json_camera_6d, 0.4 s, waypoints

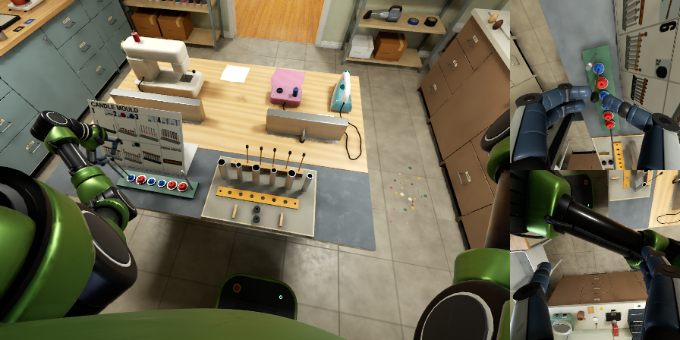R 373 37 189, 0 52 85, 18 -84 51, 126, tips 0 -75 146, 12 74 147, -12 74 147. L -576 -49 871, 0 58 81, 47 -72 51, 19, tips 0 19 129, 12 -14 129, -12 -20 131. Base. Head 10 59. Camera 1769, 0 -52 -86
{"right": {"position": [0.373, 0.037, 0.189], "rotation": [-0.983, -0.154, 0.095, 0.182, -0.840, 0.511], "gripper": 0.126, "thumb": [0.000, -0.075, 0.146], "index": [0.012, 0.074, 0.147], "middle": [-0.012, 0.074, 0.147]}, "left": {"position": [-0.576, -0.049, 0.871], "rotation": [-0.883, -0.385, 0.270, 0.470, -0.718, 0.513], "gripper": 0.019, "thumb": [0.000, 0.019, 0.129], "index": [0.012, -0.014, 0.129], "middle": [-0.012, -0.020, 0.131]}, "base": [0.000, 0.000, 0.000], "head": [0.182, 1.026]}

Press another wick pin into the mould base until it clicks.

{"right": {"position": [0.373, 0.037, 0.190], "rotation": [-0.983, -0.156, 0.095, 0.182, -0.840, 0.510], "gripper": 0.126, "thumb": [0.000, -0.075, 0.146], "index": [0.012, 0.074, 0.147], "middle": [-0.012, 0.074, 0.147]}, "left": {"position": [-0.522, -0.076, 0.842], "rotation": [-0.872, -0.403, 0.280, 0.490, -0.709, 0.507], "gripper": 0.022, "thumb": [0.000, 0.021, 0.129], "index": [0.012, -0.019, 0.130], "middle": [-0.012, -0.020, 0.130]}, "base": [0.000, 0.000, 0.000], "head": [0.181, 1.026]}
